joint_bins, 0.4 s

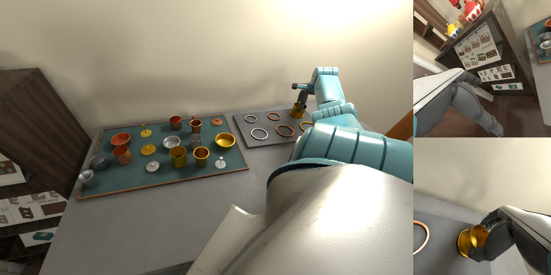R joints -2 63 61 42 32 -60 5, 187 -886 870, -4 -1 -100, 27 -96 0, 52, tips 15 11 124, 21 78 125, 4 78 125. L joints 117 61 -103 120 66 -70 64, 516 257 1015, 0 0 -100, -100 0 0, 96, tips 15 12 123, 21 -106 124, 4 -106 125. Torso joints 272. Base. Head -52 45. Camera 133 -64 1329, 44 -55 -71, -79 -62 0

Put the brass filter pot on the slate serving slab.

127 128 129 129 129 128 126 157 128 121 128 128 134 128 128 133 128 128 128 128 128 128 128 128 255 128 128 128 128 128 128 128 128 128 128 128 128 128 128 128
